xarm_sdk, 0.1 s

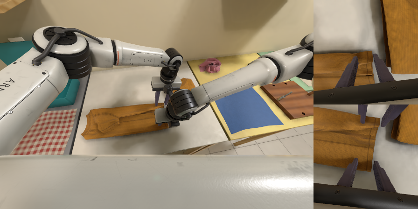R 347 -40 833, 19 12 -97, 17 -98 -9, 44. L 466 -24 834, -8 13 -99, 17 -98 -14, 44. Base. Head 0 57. Camera 140 0 1322, 54 0 -84, 0 -100 0
right.set_servo_cartesian([346.5, -40.5, 832.9, -174.6, -11.9, 8.4])
right.set_gripper_position(289)
left.set_servo_cartesian([466.4, -24.4, 834.0, -172.1, 3.0, 10.3])
left.set_gripper_position(290)
base.move(0.0, 0.0, 0.0)
head.move(0.0, 57.3)

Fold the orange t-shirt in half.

right.set_servo_cartesian([345.5, -40.5, 823.9, -174.6, -12.0, 8.4])
left.set_servo_cartesian([466.3, -24.3, 824.1, -172.2, 2.9, 10.3])
base.move(0.1, 0.1, 0.0)
